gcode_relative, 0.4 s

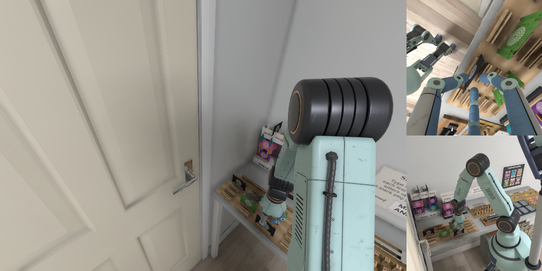R 229 -273 77, 1 -5 -100, 15 -99 5, 25, tips 0 -21 146, 17 10 147, -18 10 146. Base. Camera 47 162 744, 70 -45 -55, -54 -84 0

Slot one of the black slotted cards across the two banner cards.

G91 G1 X0.9 Y-0.6 Z-16.8 A0.0 B0.0 C0.0 S11.7
M100 (thumb) 0.0 5.0 0.0
M100 (index) -5.5 -3.2 0.0
M100 (middle) 3.4 -1.8 0.1
